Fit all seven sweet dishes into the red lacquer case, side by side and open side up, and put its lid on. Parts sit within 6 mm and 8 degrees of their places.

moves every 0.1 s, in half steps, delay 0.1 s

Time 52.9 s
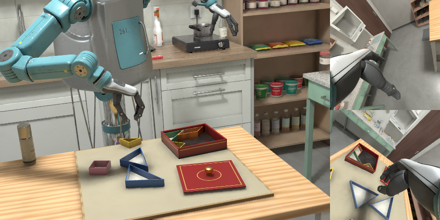C518 R457611585509600503600491503020t515530624i524564625m506565626e363568607 L557576768500600500413500548096t515512623i521394624m504394625e486516831

R438500468497516509500e477504530
R445502477497514509500e478504528
R456500481497510509500e485502521
R467500487499508506500
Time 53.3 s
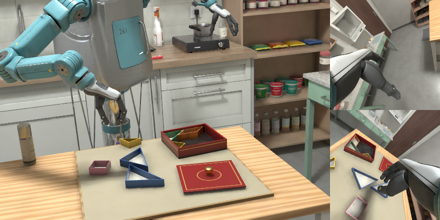C518 R444611578503600501600497491020t515530624i524564625m506565626e358569614 L557576768500600500413500548096t515512623i521394624m504394625e486515831

R483500493
R493502497
hold
R500500500
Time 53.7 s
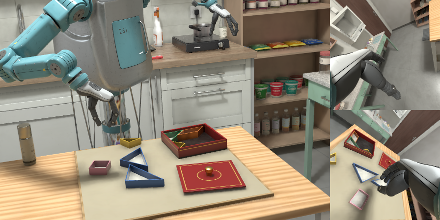C518 R439611577500600501599500488020t515530624i524564625m506565626e356569617 L557576768500600500413500548096t515512623i521394624m504394625e487515831

hold
Rt500498500i500502500m500502499
R500512500
R500530500498502500500i500502500m500501500
R500560500
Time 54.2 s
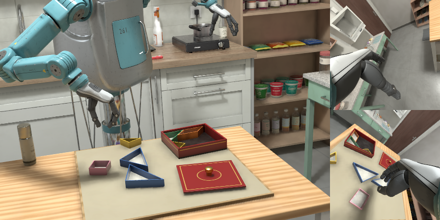C518 R439613576500600500599500487023t515528624i524566625m506566625e356569617 L557576768500600500413500548096t515512623i521394624m504394625e487515831

R500586500
R500600500
R500600500
R500578502
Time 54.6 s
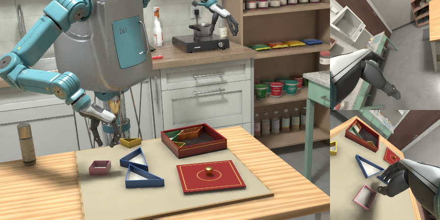C518 R439631576500600500599500487024t515528624i524566625m506566625e358574620 L557576768500600500413500548096t515512623i521394624m504394625e487515831

R500550502
R500524500
hold
hold
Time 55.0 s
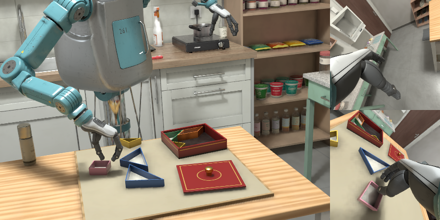C518 R439641577500600500599500487024t515528624i524566625m506566625e361578622 L557576768500600500413500548096t515512623i521394624m504394625e487515831

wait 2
R500512500500500502500t501502500i500498500m500497500
R498524500t501505500i500496500m500495500
R498528500i500495500m500495500
R500526500t500504500i500495500m500494500
